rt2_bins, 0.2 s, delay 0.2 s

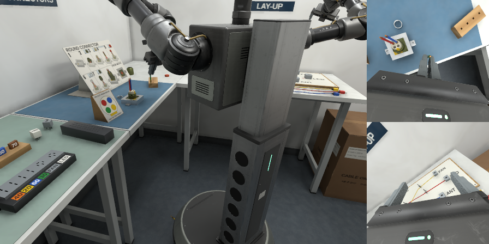R 106 -814 1258, 45 -75 -47, -89 -35 -29, 110. L 517 112 1001, 47 5 -88, 12 -99 1, 5. Base. Camera -505 699 1292, 70 -56 -45, -62 -79 1

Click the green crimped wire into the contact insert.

0 128 128 128 128 128 128 0 131 159 128 128 125 147 255 128 128 128
